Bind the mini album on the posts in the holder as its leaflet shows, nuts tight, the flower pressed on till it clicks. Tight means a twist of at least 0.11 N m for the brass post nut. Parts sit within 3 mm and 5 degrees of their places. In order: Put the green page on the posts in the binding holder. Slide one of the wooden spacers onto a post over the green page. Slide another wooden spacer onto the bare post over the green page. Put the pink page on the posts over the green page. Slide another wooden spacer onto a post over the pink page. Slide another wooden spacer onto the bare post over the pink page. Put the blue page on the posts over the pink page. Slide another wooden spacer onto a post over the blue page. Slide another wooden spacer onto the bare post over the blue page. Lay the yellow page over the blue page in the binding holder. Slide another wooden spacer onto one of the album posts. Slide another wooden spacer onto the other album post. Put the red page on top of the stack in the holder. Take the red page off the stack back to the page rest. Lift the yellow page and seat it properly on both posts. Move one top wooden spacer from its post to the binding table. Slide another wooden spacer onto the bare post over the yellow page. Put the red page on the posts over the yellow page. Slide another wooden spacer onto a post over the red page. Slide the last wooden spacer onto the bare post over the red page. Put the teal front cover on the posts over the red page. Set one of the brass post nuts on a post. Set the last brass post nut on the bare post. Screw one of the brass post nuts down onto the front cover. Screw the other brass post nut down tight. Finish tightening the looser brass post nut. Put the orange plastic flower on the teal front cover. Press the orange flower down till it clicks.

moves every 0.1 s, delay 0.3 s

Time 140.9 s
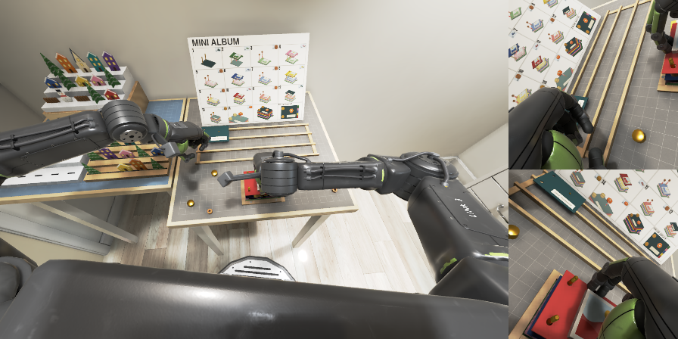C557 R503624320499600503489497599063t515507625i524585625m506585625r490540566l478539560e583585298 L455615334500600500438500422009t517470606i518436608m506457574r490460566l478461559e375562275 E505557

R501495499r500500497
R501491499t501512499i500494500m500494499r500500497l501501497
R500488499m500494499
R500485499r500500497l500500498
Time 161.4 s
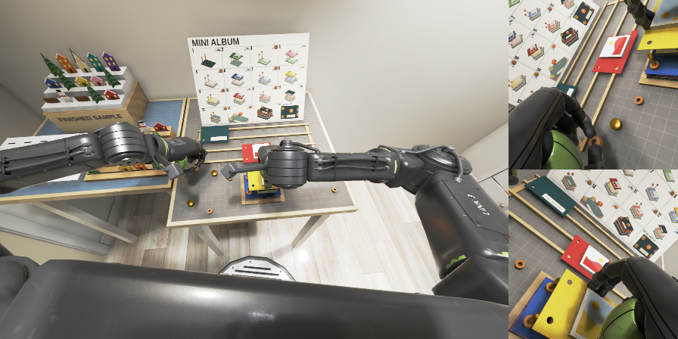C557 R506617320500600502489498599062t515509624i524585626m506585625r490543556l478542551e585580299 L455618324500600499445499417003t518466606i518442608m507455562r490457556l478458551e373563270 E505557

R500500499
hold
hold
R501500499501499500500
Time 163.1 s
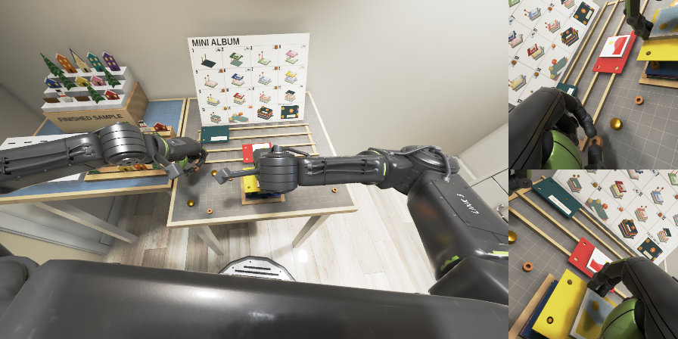C557 R503619320501600504488496599062t515509624i524585626m506585625r490543556l478542551e582582300 L455618324500600499445499417003t518466606i520442608m507455562r490457556l478458551e373563270 E505557

R500511499
R501506499t500509500i499495500m500496499
R501502498t500502500i500499500m500499500
Rt500497500i500502500m500502500
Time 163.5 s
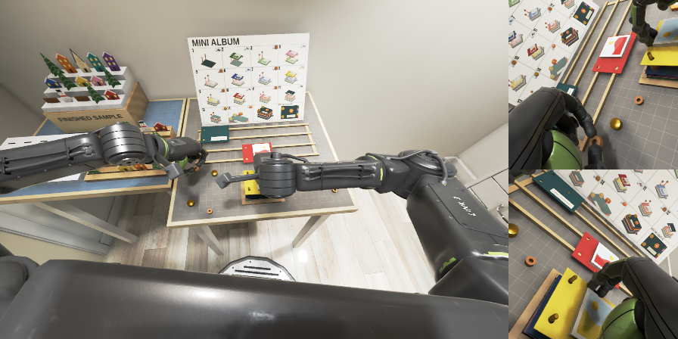C557 R503624320501600504489497599062t515509624i524586626m506585626r490543556l478542551e582584299 L455618324500600499445499417003t518466606i520442608m507455562r490457556l478458551e373563270 E505557

R501500499t500495500i500504500m500504500
Rt500494500i500505500m500505500
Rt500494500i500505500m500505500r500498504l501498504
Ri500502500r500499504l500499503
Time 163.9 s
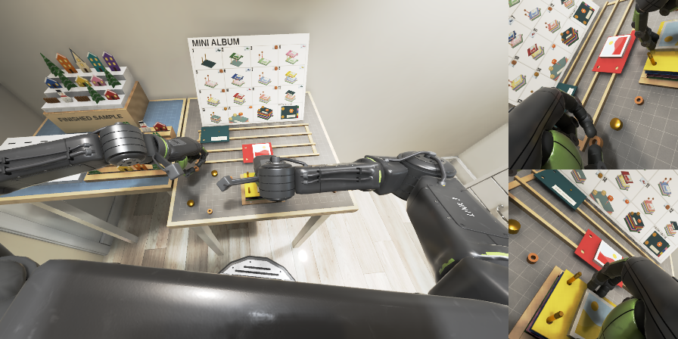C557 R503626320501600504489496599062t515509624i524586626m506586625r490543556l478542551e582585299 L455618324500600499445499417003t518466606i520442608m507455562r490457556l478458551e373563270 E505557

Rt500498500r500498507l501498505
R501497499l500500503
R501490499r500500503l500500503
R500482502r500500502l500500502
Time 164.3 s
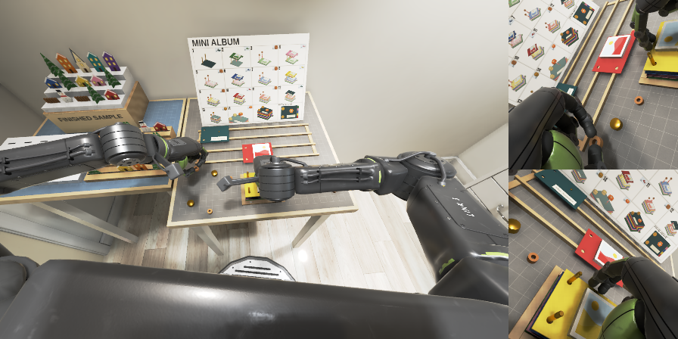C557 R503626320501600504489497599074t515503624i524591626m506591625r490542559l478540554e582585299 L455618324500600499445499417003t518466606i520442608m507455562r490457556l478458551e373563270 E505557

R500478514r500500502
R502480528l501500501
R503487541499500500500r500500502l501500501
R503493550498500501500e498485506
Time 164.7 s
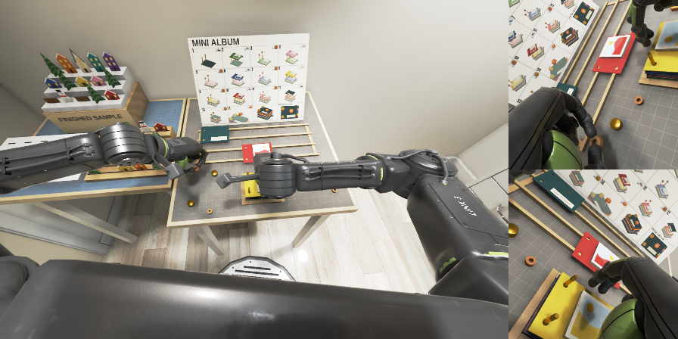C557 R503623320501600504489496599075t515502624i524591626m506592625r490541564l478540557e582583299 L455618324500600499445499417003t518466606i520442608m507455562r490457556l478458551e373563270 E505557

R502495553l500499501
R502495553500500501500
R502496553500501501500
R503497550499501501500
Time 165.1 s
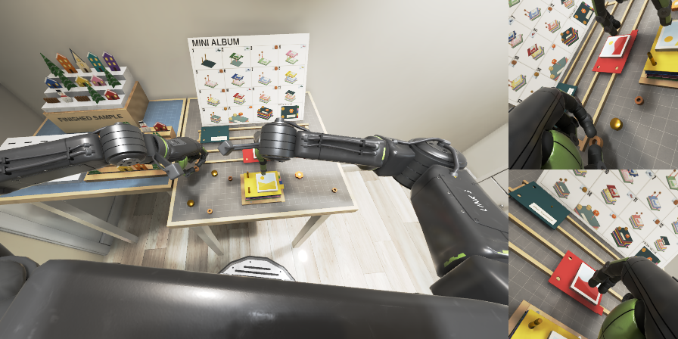C557 R504617335502600502489498599075t515502624i524591626m506592625r490541566l479540559e582577302 L455618324500600499445499417003t518466606i520442608m507455562r490457556l478458551e373563270 E505557

R502497538
R502497524e490493505
R502498511
hold
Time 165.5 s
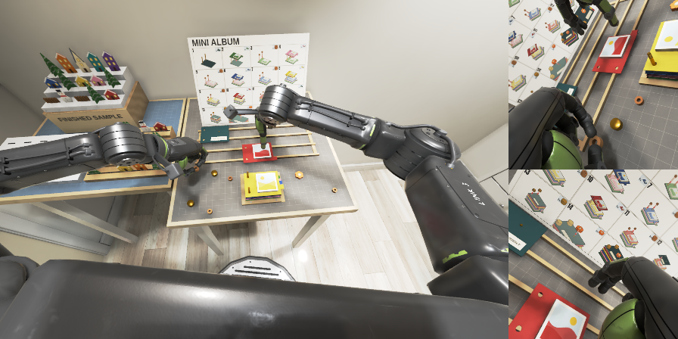C557 R504615361500600499490501599075t515502624i524591626m506592625r490541566l479539559e576574305 L455618324500600499445499417003t518466606i520442608m507455562r490457556l478458551e373563270 E505557

hold
R501499499
L502499500
L509499502500499500500
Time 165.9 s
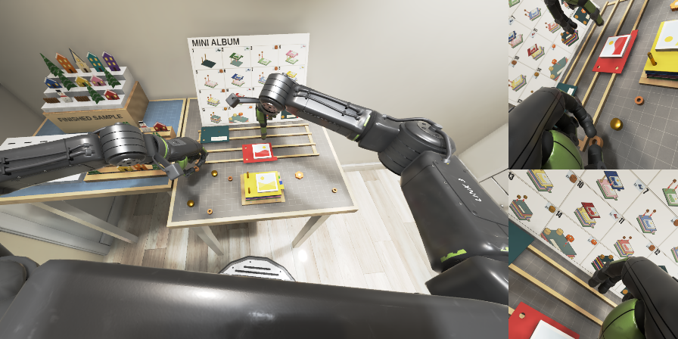C557 R504615368500600499490501599075t515502624i524591626m506592625r490541566l479539559e574572306 L455618324500600499445499417003t518466606i520442608m507455562r490457556l478458551e373563270 E505557

L519498503500496500500
L534498503500493500500
L546498500501490500500
L551498492501489500500e543520548
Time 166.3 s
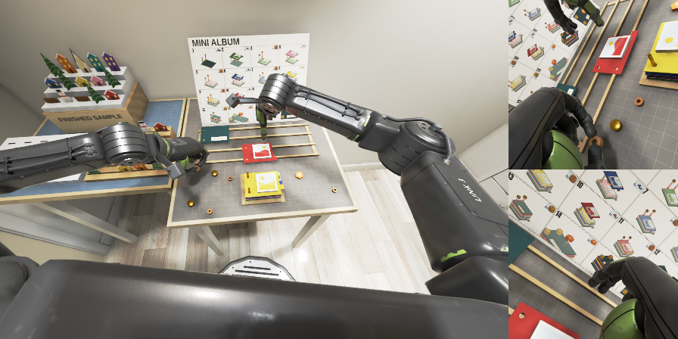C557 R504615368500600500490500599075t515502624i524591626m506592625r490541566l479539559e574572306 L457618324500600499445499416003t518466606i520442608m507455562r490457556l478458551e374563272 E505557

L550497482501490500500
L546497473501491501500
L540500468500491500500
L528503475500494500500
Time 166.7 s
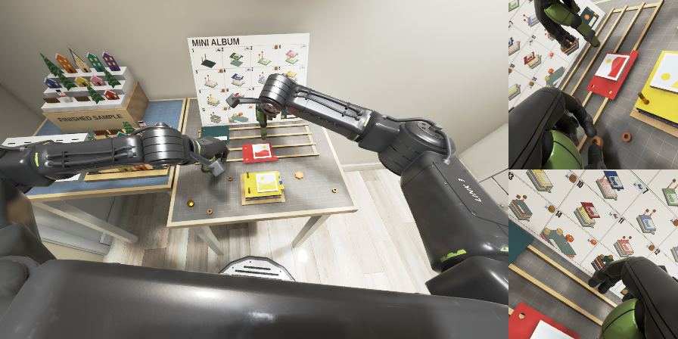C557 R504615368500600500490500599075t515502624i524591626m506592625r490541566l479539559e574572305 L475618324500600499457500410003t518466606i520442608m507455562r490457556l478458551e388571289 E505557

R500499499 L516505485
L507504492
L502501497
hold
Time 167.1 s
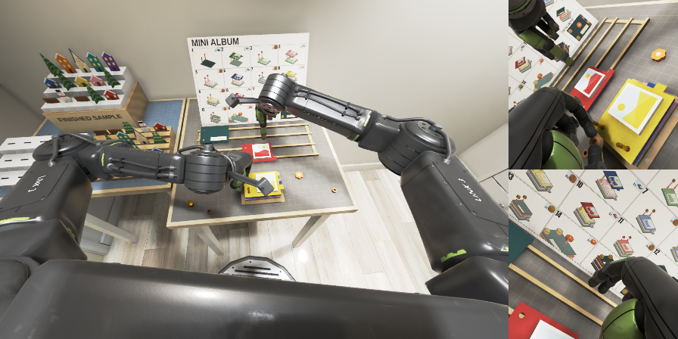C557 R504615367500600500490500599075t515502624i524591626m506592625r490541566l479539559e574572306 L491618313500600500469500405003t518466606i520442608m507455562r490457556l478458551e408580303 E505557

hold
L501502500498500498500t501495498i500507496
L502506500496500496500
L501506500497500497500
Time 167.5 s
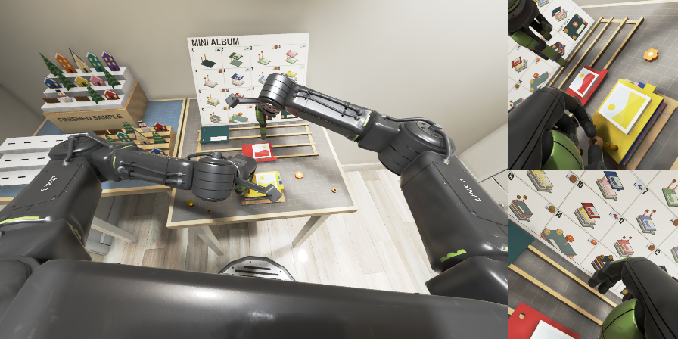C557 R504615368500600500490500599075t515502624i524591626m506592625r490541566l479539559e574572306 L493619311500600500469500405003t518466606i520442608m507455562r490457556l478458551e411582304 E505557

L500505500498500498500
L501504499
L501504499
L501504499
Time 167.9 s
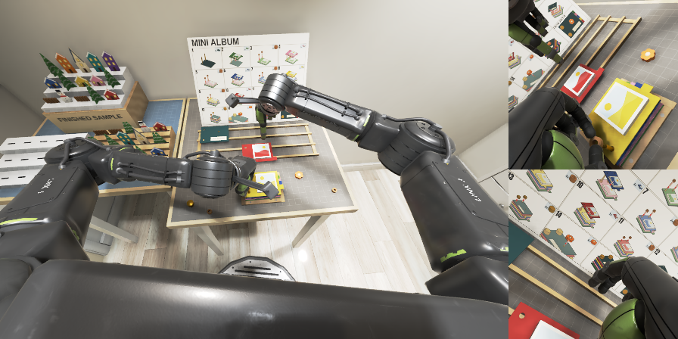C557 R504615368500600500490500599075t515502624i524591626m506592625r490541566l479539559e574572306 L494622312504600496469498405003t518467607i518443608m507455562r490457556l478458551e408583302 E505557

L500505499e499499500
L500509499
L500513499
L500512499
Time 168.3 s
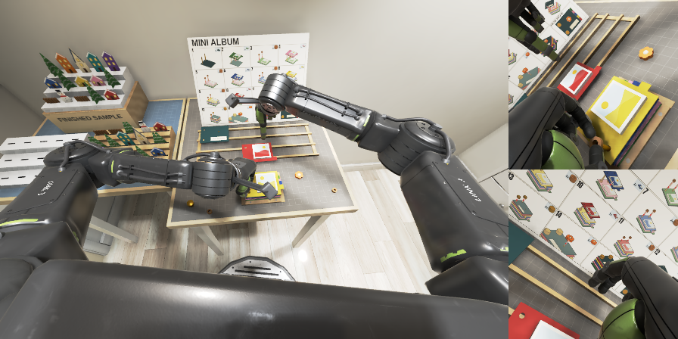C557 R504615368500600500490500599075t515502624i524591626m506592625r490541566l479539559e574572306 L494623312505600495469497405003t518467607i518443608m507455562r490457556l478458551e408584301 E505557

L500509499t500495497i501504497
L500504499t500498499i500502499
Lt500501500i500499500
Lt500504500i500497500
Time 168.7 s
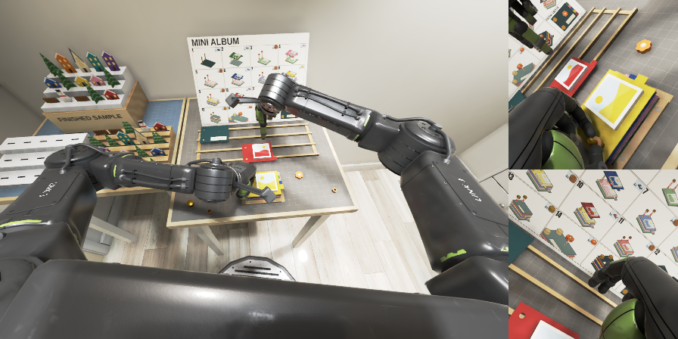C557 R504615368500600500490500599075t515502624i524591626m506592625r490541566l479539559e574572306 L494629312505600495469497405003t518467607i518443608m507455562r490457556l478458551e407585300 E505557

Lt500506500i499495500
Lt500503500i499494500m500501502r500501501l500501501
Lm500501505r500502504l500500503
Lt500498500m500501506l501502505
